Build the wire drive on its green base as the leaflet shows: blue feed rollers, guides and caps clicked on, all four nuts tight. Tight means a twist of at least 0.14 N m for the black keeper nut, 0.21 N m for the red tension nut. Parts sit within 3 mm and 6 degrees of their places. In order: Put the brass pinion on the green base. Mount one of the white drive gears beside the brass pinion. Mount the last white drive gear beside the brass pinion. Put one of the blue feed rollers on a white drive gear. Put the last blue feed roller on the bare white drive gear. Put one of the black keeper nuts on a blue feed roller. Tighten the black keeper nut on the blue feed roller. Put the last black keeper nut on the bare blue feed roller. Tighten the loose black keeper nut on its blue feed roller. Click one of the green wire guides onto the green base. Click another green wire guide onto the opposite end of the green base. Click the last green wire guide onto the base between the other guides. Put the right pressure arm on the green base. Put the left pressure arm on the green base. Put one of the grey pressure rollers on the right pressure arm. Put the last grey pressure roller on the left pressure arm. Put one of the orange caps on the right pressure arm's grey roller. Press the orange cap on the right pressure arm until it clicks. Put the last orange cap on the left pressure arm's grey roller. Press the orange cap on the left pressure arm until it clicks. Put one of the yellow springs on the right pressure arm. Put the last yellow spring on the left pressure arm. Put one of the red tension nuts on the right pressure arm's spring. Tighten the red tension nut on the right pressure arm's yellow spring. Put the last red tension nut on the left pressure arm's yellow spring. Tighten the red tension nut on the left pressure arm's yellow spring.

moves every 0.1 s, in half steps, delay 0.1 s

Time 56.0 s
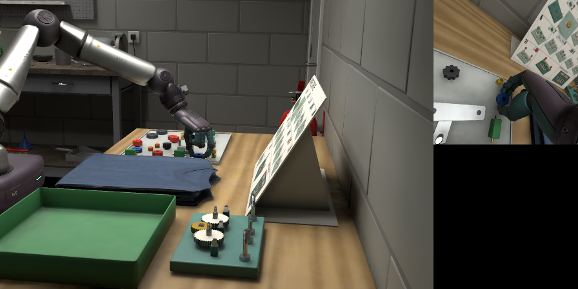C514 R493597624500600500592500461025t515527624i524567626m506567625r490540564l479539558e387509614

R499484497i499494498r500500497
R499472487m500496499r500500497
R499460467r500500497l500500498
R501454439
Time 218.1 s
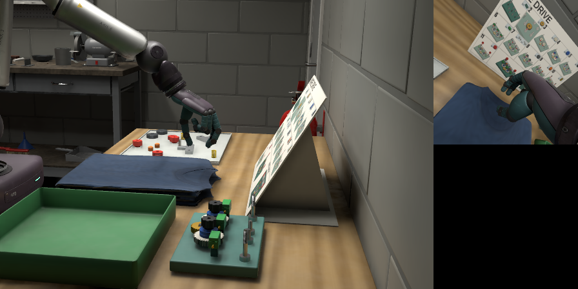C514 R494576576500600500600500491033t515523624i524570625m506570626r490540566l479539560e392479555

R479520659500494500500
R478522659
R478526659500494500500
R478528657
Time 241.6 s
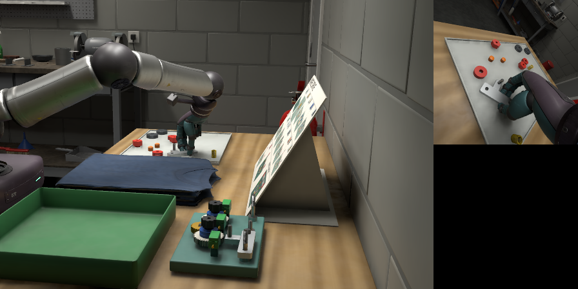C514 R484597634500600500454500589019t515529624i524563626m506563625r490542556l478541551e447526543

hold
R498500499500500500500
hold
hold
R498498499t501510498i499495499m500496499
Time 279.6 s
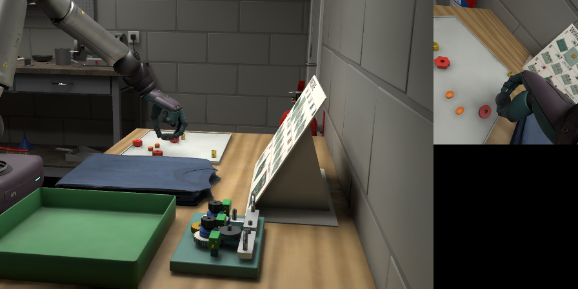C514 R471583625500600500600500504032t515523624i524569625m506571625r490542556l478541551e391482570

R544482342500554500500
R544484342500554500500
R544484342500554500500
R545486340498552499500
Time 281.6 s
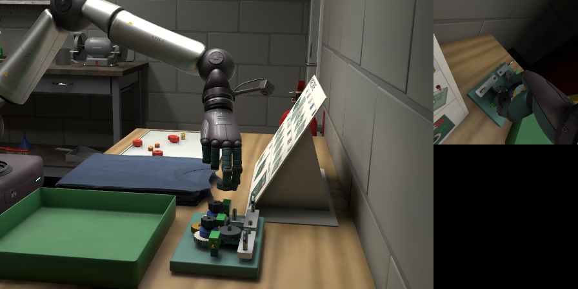C514 R511577494500600500507500400032t515523625i523569625m506571625r490543556l478541551e424496551

R514522443500518500500
R506524468498510499500
R501520487t499515497m501492498
R497512497
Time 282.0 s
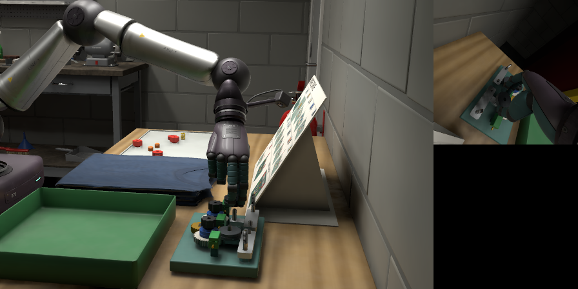C514 R513581485500600500497500400032t515523625i523569625m506571625r490543556l478541551e432504545

R498506499
hold
hold
R499500502499498502500
R499502502
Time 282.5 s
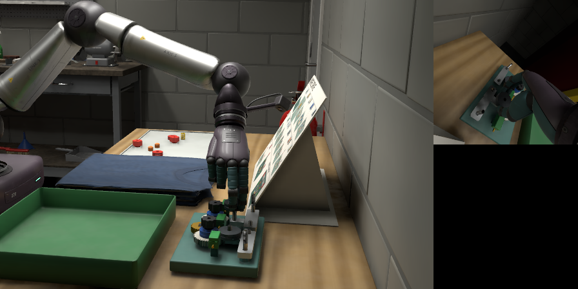C514 R513582485500600500496500400033t514523625i524569625m507572626r490543556l478541551e433505546

R499504502499496502500t502515496
R498504499
R498506499
R498508499500500500500
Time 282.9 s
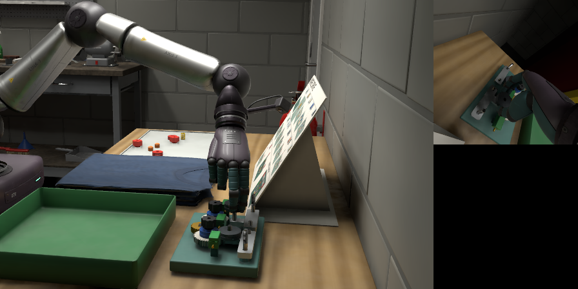C514 R514583485499600499498499400033t514523624i524569625m507572626r490543556l478541551e433505546

hold
hold
hold
R498506499
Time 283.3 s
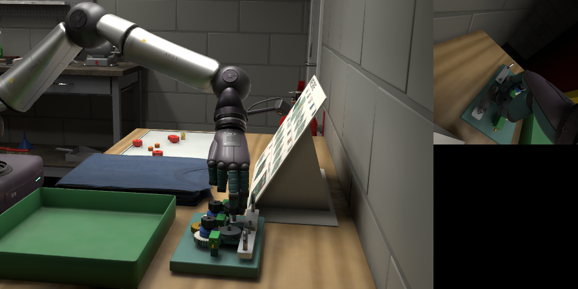C514 R513584485499600499498499400033t515523624i524569625m507572626r490543556l478541551e434505546

R498512499
R498518499
R498520499
R498516499
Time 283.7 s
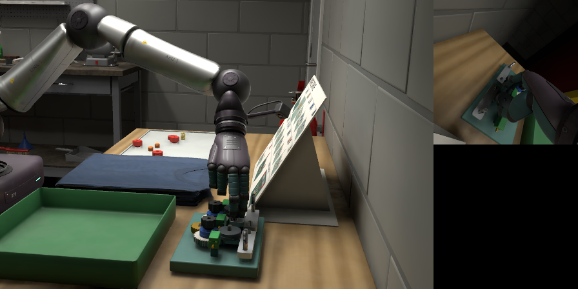C514 R514586485499600499498499400032t515523624i524569625m507572626r490543556l478541551e434506546

R498512499
hold
hold
hold
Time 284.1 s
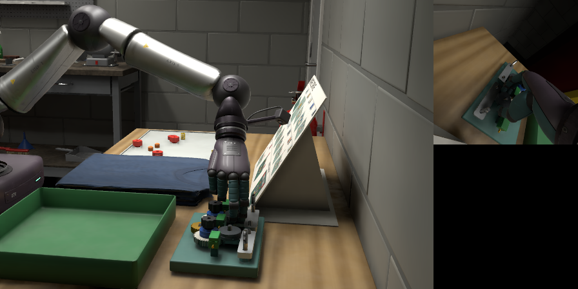C514 R514589485499600499498499400032t515523624i523569625m507572626r490543556l478541551e435507546

hold
Rt501511498i500495499m499493498
R498496499t500504500i500498500m500498500
R498492499t500499500i500501500m500501500
R497482501t500497500i500504500m501503500
R496466505t500495500i500506500m500505500
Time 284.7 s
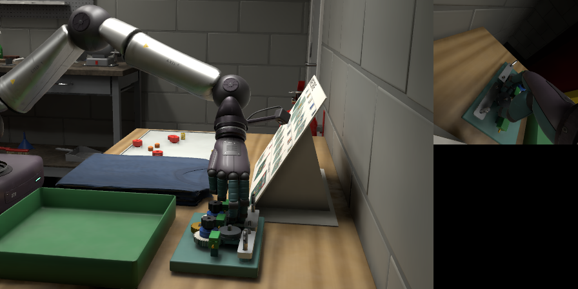C514 R514588485499600499498499400034t515522625i524569626m507573626r490543556l478541551e435507546

R492450514500498500500t500494500i500507500m500506500r500498504l500500503
R481446542500494500500t500496500m500503500r500499503l500499503
R472450573500488500500m500501499r500498507l501498506e449450530
R460458609500484500500r500500504e435440543
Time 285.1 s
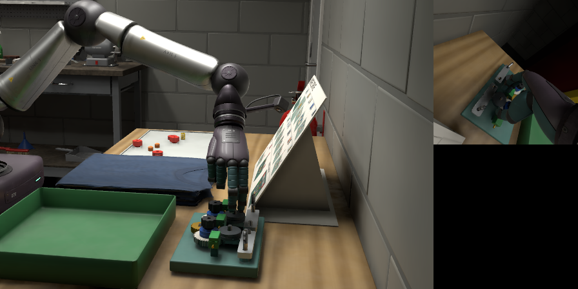C514 R513582487499600499499499400046t515516624i524576626m507578626r490542558l478541553e432503547

R451468634500480500500l500500503
R445478648502478501500r500500502l500500502
R442486654502476501500r500500502
R442490656502476501500
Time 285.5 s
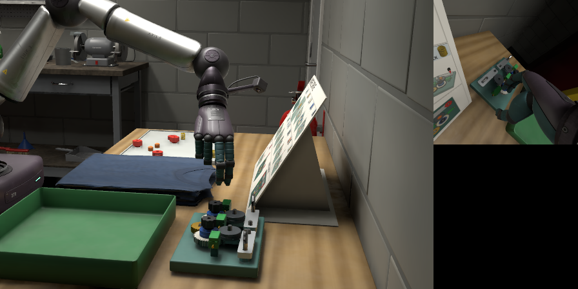C514 R505576508499600499510499400047t515516624i524577625m507578625r490541563l478540558e419493556

R442494656500476500500r500500502l501500501
R442498656500476500500
R442502656500476500500r500499501
R442504656502478501500r500499501
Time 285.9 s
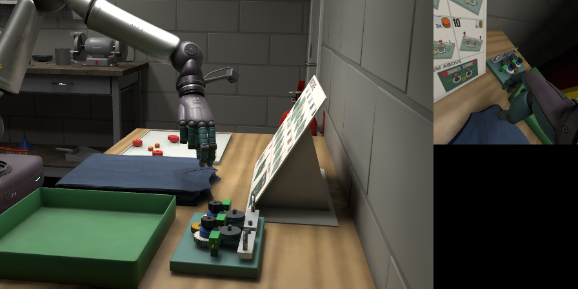C514 R496575535500600499524499403047t515516624i524577625m507578625r490541565l479539559e406486563

R442506656502478501500
R440508655502476501500
R440508655502476501500m500499500
R440510655502476501500
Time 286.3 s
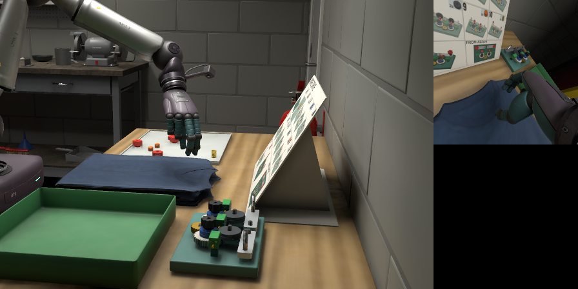C514 R486576561500600499537499407047t515516624i524577625m507578625r490540566l479540559e397483567

R442512656502476501500
R442514654502476501500
R442514654500476500500
R442518656500476500500
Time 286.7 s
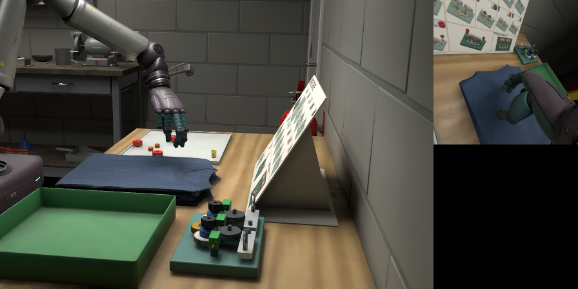C514 R476578588500600499550499413046t515516624i524577625m507577625r490540566l479540559e393483572

R442518656500476500500
R442522656502476501500
R443524652502478501500
R446526640502480501500
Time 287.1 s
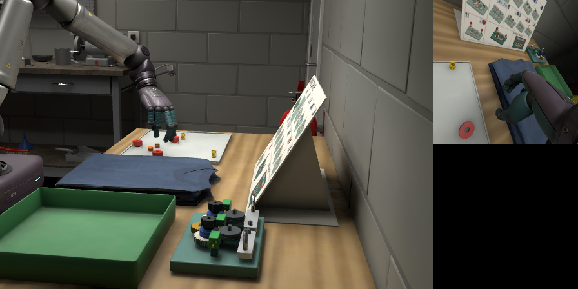C514 R467581614500600499561499421046t515516624i524577625m507577625r490540566l479540559e392486581

R452526628502482501500
R460526605502484501500
R467526584502486501500
R477526557503490499500
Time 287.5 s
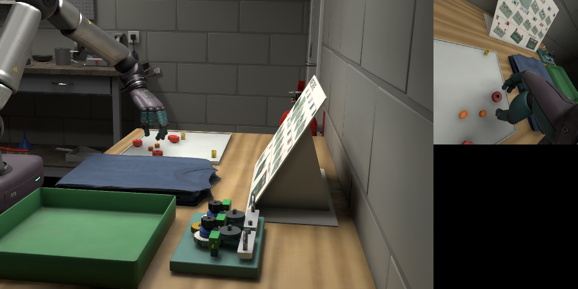C514 R458586637500600499570500428046t515516624i524577625m507577625r490540566l479540559e392492591

R485524535
R493518516
R496512505500498500500
hold
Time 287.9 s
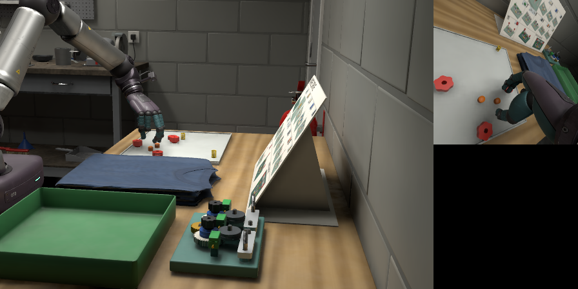C514 R455590645500600500573500431046t515516624i524577625m507577625r490540566l479540559e392495596

hold
hold
R499508497t500506500i500494500m500494500
R500518496t500502500i500499500m500499500
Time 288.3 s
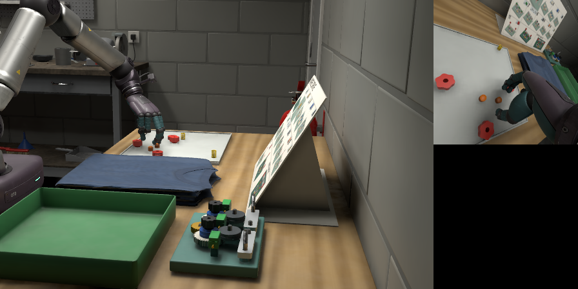C514 R455591645500600500573500432046t515516624i524577625m507577625r490540566l479540559e392495596

R500528496t501507499i500497499m499497499r500500499l500500499
R501528498t500504500i500495500m500495500r501500500l500499500
R499522497t500504500i500495500m500496500r501500500
R499514497t500503501m500496501r500500501
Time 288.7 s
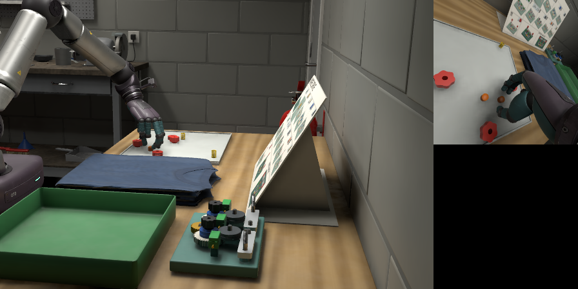C514 R455595645500600500573500432034t515522624i524571625m506571625r490540566l479539559e393497597

R499506497t500504500i500496500m500496500r499500500
Rt500501500i500499500m500499500
R498500499t500506498i500496499m500497499r500500499l500501500
Rt500500499i500499500m499500500r501500500
Rt500505499i500497499m500497499r500500499
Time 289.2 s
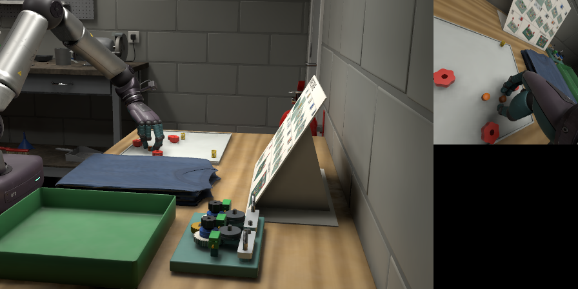C514 R455597645500600500573500432025t515527624i524567625m506567625r490540566l478539559e393497598

Rt501508499i499496500m500496499r500500497l501500498
Rt500501501i500496500m500496500r499500500l501500500
Rt500500501m500497501r500500501
Rt499500501i500497500m500497501
